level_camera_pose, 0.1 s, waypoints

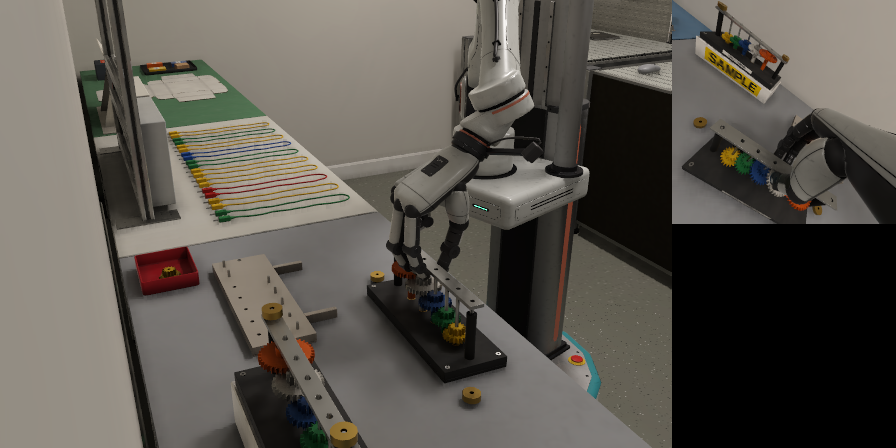R 139 531 1031, 0 100 0, -93 0 -36, 19, tips 22 44 176, 34 84 178, 9 84 178, -15 61 79, -31 60 72. Base. Camera 1452, -1 40 92, 100 3 0
R535633508500600500407500464019t500500500i500500500m500500500r500500500l500500500 B500500500

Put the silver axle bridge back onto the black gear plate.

R535635507499600500407499464005t501513496i499494498m500494498l501499501
